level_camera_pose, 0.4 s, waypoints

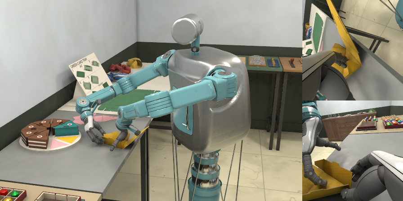R -237 770 1730, 72 67 -18, -28 5 -96, 27, tips 16 25 124, 21 67 125, 4 69 125. L -170 774 1650, -49 87 -7, -19 -19 -96, 96, tips 15 21 118, 21 -115 118, 4 -115 120. Base. Camera 1598, 0 31 95, 100 0 0
R441693682572567482472505404027t500500500i500500500m500500500 L457693662451587493481481404096t500500500i500500500m500500500 B500500500

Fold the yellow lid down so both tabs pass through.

R441693682572567482472505404021t500503500i500497500m500497500 L458694662451587491481479404096t500500501i504500500
